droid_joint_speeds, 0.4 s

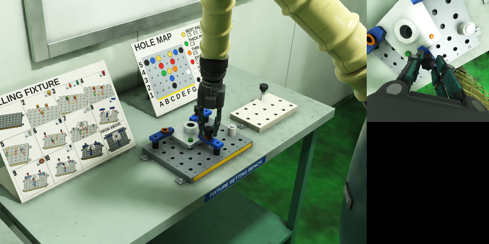R joints 134 -1 -40 127 64 -32 3, 499 -501 109, 0 0 -100, -100 5 0, 30. Torso joints 701. Camera 488 776 913, 6 -85 -53, -100 -9 3

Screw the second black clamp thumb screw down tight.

[-0.23, -0.25, -0.22, 0.00, 0.35, -0.35, 1.80, 1.00, 0.000]
